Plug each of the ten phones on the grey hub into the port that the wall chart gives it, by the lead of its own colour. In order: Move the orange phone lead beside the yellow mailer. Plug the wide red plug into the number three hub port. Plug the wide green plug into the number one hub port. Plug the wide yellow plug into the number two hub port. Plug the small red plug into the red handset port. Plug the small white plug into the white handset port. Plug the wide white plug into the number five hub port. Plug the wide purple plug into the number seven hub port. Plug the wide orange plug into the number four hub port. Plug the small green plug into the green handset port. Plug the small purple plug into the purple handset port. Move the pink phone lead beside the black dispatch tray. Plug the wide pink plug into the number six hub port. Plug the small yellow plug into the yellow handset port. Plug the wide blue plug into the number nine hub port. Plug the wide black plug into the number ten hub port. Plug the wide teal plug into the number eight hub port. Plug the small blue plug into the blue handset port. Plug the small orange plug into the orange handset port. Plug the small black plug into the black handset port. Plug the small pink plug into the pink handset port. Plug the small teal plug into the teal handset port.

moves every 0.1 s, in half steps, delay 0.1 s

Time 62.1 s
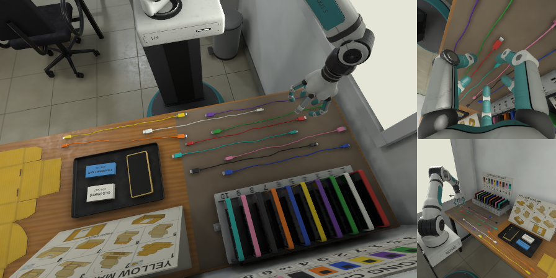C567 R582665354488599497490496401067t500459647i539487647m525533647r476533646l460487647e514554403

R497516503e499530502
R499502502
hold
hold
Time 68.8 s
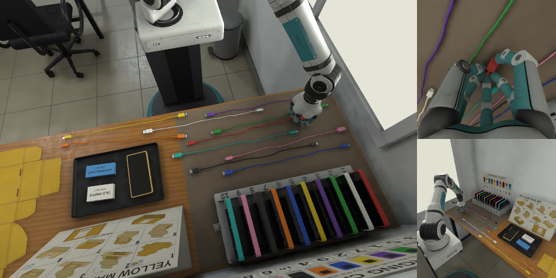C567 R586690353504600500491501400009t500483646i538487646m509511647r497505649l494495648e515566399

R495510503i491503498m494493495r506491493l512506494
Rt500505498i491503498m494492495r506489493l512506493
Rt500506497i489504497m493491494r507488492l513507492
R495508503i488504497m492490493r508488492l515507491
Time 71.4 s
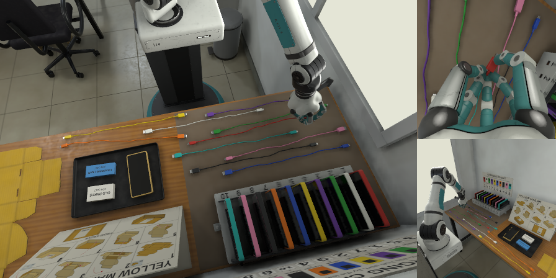C567 R584676345531594486455501411004t500486646i535487646m509508646r500504649l497495649e503551402

R494494477491534490500
R495494479491534488500
R497492480493532487500
R496492483496528484500
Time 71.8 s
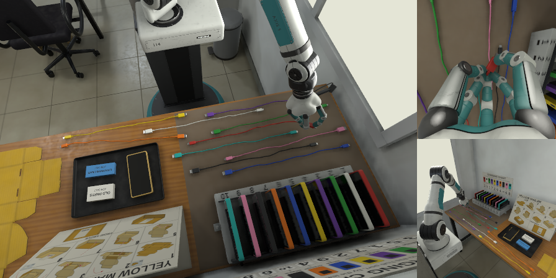C567 R584675339534590471434501425004t500486646i535487646m509508646r500504649l497495649e502550403

R496492483502522481500
R495492487503516481500
R496494491503510481500
R496494493502510481500
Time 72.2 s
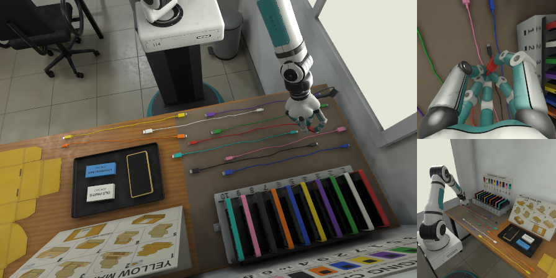C567 R584674336541585467424511436004t500486646i535487646m509508646r500504649l497495649e501549402

R493494489498512484500
R495492489494514485500
R498492490493514487500
R496496493494512493500
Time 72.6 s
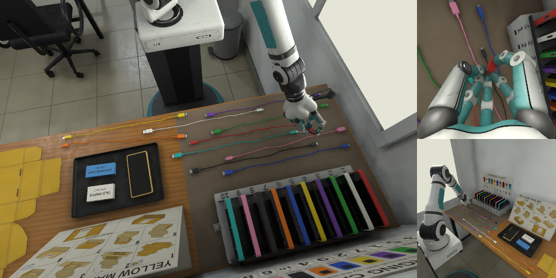C567 R584672333547579461420519443004t500486646i535487646m509508646r500504649l497496649e500549402

R494496493493512498500i482507493
R497496495494514499500
R496494493492516502500
R496494493493518504500
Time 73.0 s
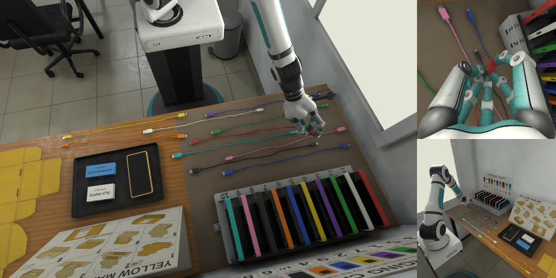C567 R584672331546576455417520448004t500486645i535487647m509508646r500503649l497496649e500549403

R496494493493518504500
R498494490493518506500
R498492490496520509500
R498492490500524508500
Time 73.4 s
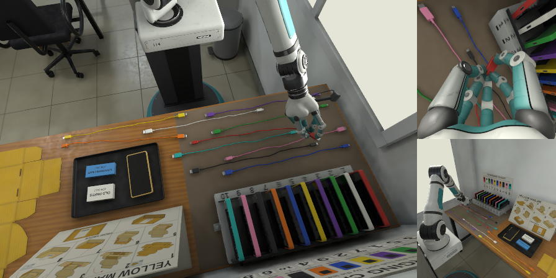C567 R583671328535575444409514460005t500486646i535487647m510508646r500504649l497495649e504550405

R499490486503526505500
R498488482500530498500
R497488480494532491500
R498488482493530489500
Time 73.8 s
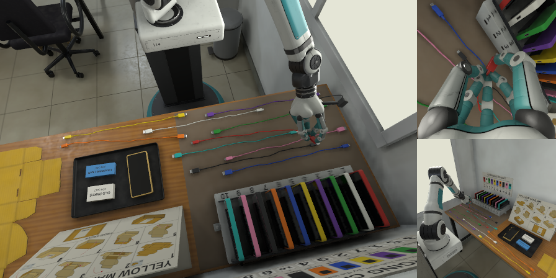C567 R583669325523576440403512477005t500486646i536487647m510508646r500504649l497495649e506552405

R498488484494526491500
R497492488494520493500
R498494492495512495500
R497494497497506497500
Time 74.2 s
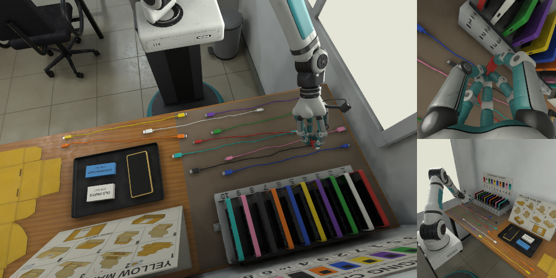C567 R582667321515572432402518497005t500486646i536487647m510508646r500504649l497495649e509554405

hold
hold
hold
hold
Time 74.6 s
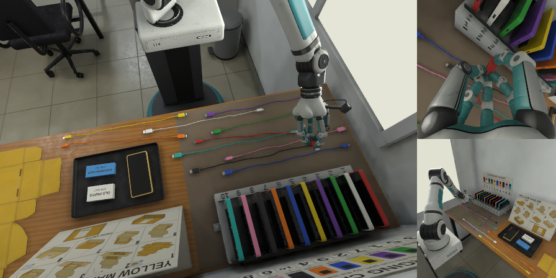C567 R582667320515571431402519498005t500486646i536487647m510508646r500504649l497495649e509554405

R499520496
R501546487
R501572479500498502500
R504584474
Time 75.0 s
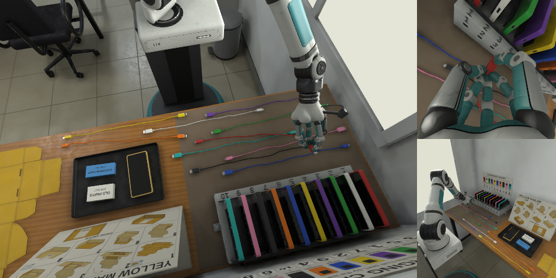C567 R583676318515572432402518498005t500486646i536487647m510508646r500504649l497495649e512560401

R504574466
R505550462
R505526470
R502510481
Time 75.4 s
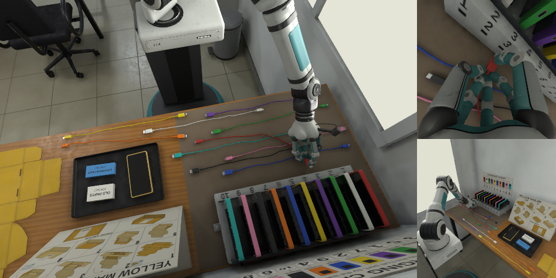C567 R584689311514572432402517498005t500486646i536487647m510508646r500504649l497495649e516570396

R500502490
hold
hold
hold
hold
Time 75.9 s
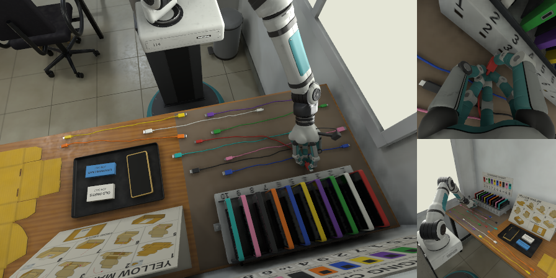C567 R585690309515572432402518497005t500486646i536487647m510508646r500504649l497495649e517572394

R501496498503506497500
R506494492505512495500
R505494488503510497500
R502498491
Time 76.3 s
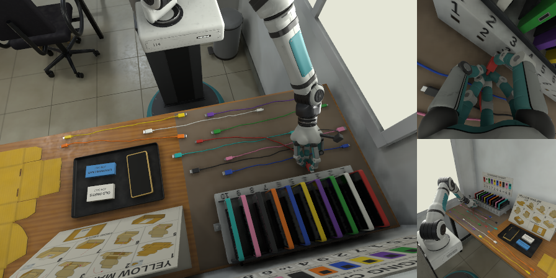C567 R586689307513573433402520503005t500486646i536487647m510508646r500504649l497495649e517573394

R500498492
R500496492500500498500
R498494492493500498500
R499492494489500497500
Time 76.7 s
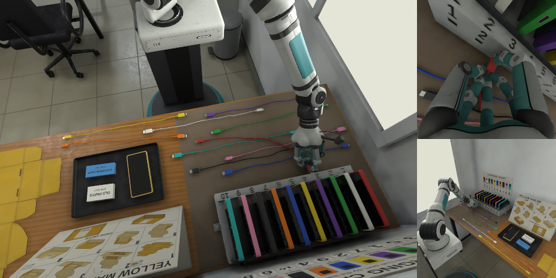C567 R586689306512573433402520504004t500486645i535487647m509508646r500504649l497496649e517575393

R500490498487500497500
R500490498484500496500
R498490499484500496500
R498490500485500498500
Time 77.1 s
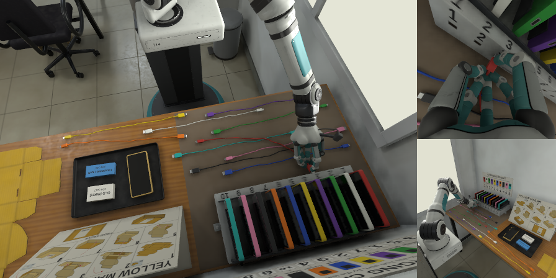C567 R586688306514565425403523501004t500486645i535487647m509508646r500504649l497496649e518575394

R498490500485500498500
R499492502487500497500
hold
R499496502498500499500
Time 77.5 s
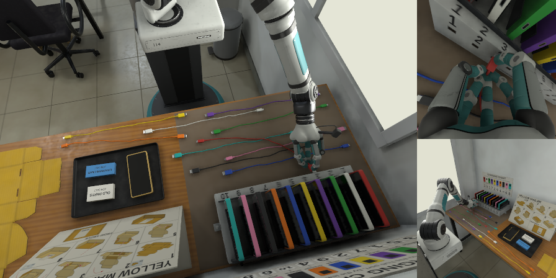C567 R586687306515558420403524500005t500486646i535487647m510508646r500504649l497495649e519575395

hold
hold
R496498507
R495498512
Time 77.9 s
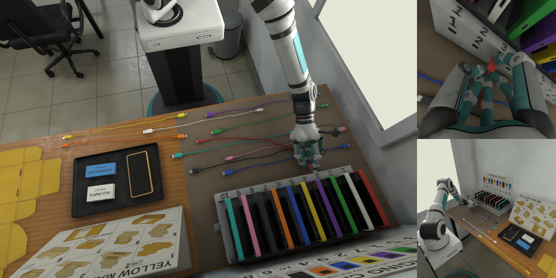C567 R586687306515558420403525500005t500486646i535487647m510508646r500504649l497495649e519575395

R495498514
R497496511
hold
R497498503
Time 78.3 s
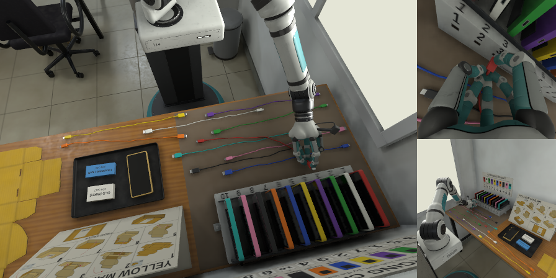C567 R585687308515558420403525499005t500486646i535487647m510508646r500504649l497495649e519574396

hold
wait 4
R495504497512498507500
R494508493526496512500
R496506493525498510500
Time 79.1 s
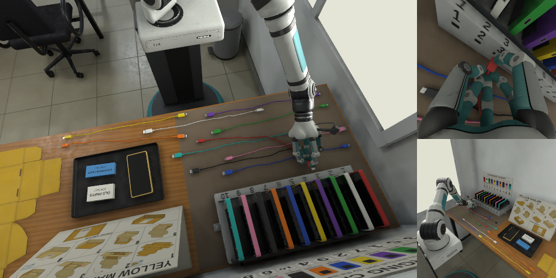C567 R585688308513563424402521500005t500486646i535487647m510508646r500504649l497495649e518574395

R499504496518498506500
R500502498
R499498496
R499496496502500500500
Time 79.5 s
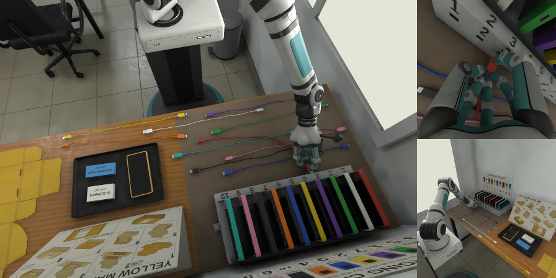C567 R585690307512572431401517501005t500486646i535487647m510508646r500504649l497495649e517574394

R499496494
R499496494
R499496496t500509495i485506494m488489491r509482489l519510488
Rt500510494i483507492m487487489r511482487l521510486
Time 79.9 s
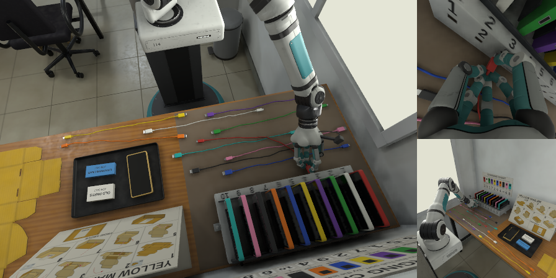C567 R585690306512572432401517501004t500486645i535487647m509508646r500504649l497496649e517575393

Rt500511494r511481487l522511486
R500496498
Ri482507493
hold
R499494496504502501500r512481487
R499492496510502500500
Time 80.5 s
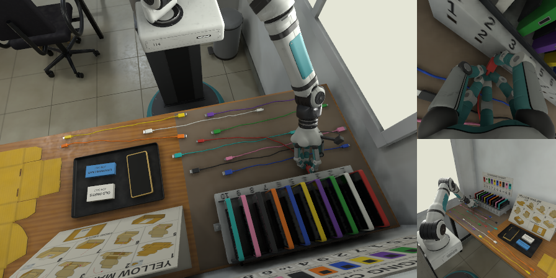C567 R585690306512573432401517501003t500486645i535488647m509508646r500503649l497496649e517575393

R499490496512502499500
R501490496514504499500
R501488496515504501500
R501488496513504501500
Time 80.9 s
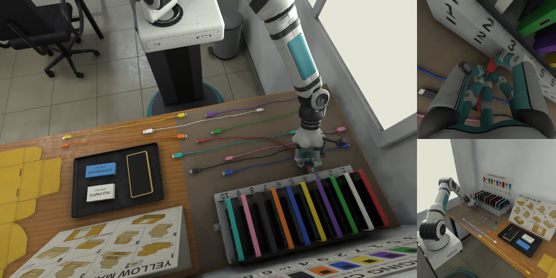C567 R586688306510579439402517505003t500486645i535488647m509508646r500503649l496496650e516574392

R501492496508502500500m487486489
hold
hold
R497496495493500498500
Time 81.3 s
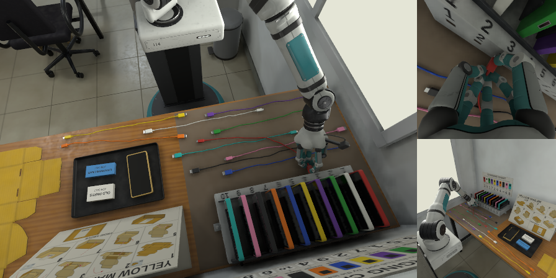C567 R586688306509582443402516507003t500486645i534488647m509508646r500503649l496496649e516574392

R497496497487500497500
R499494496484500496500
R500490498484500494500
R498488499482500494500i483507492
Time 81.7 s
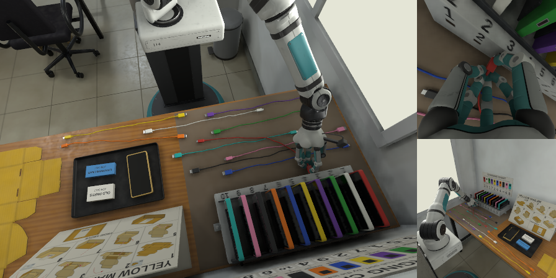C567 R586688306511576436402518505003t500486645i534488647m509508646r500503649l496496650e517574393

R500490498481500497500t500510495i488505495m488488490r510483488l521510487
R499498496483502496500m487487489r510483488
R499496496483502496500t500511494i497501499m486486489r511481487l522511486
R499494496483500496500i496501499m486486488l523510485
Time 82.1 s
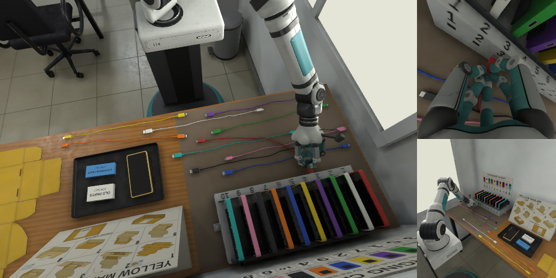C567 R586687306512569428402521504003t500487645i522493642m509508646r501503648l497497649e517574394

R499494496483500496500t500511494
R499494496489500497500
hold
Ri499500499m485486488
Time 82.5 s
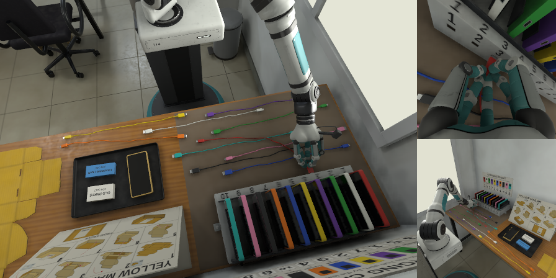C567 R586687306514561422403523501004t500487646i519494641m510508646r501503648l497496649e519575395

R501492496498500499500t500508496i503499501m488490492r507485491l518509489
Rt500504498i509497503m491494495r503490495l512507493
Rt500505498i508497503
Rt500500501i507498505m497502500r497499501l502504499
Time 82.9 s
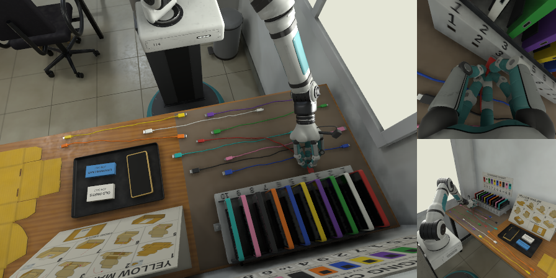C567 R586687306514561422403524501005t500486646i524492643m510508647r501504649l495495650e519575395

R499492496t500504500i502499503l505505497
R499490496t500505500
R499490494t500506500i497501501
R500492490t500506500i496501501
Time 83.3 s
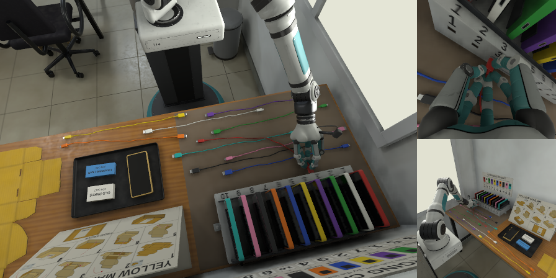C567 R586686306514561422403524501007t500487647i528491646m511512648r500506650l494497650e519575395

R499494488t500507499i496502500
R499494486t500508499i495502500l504501499
R499494486t500508498i494502499
Rt500509499
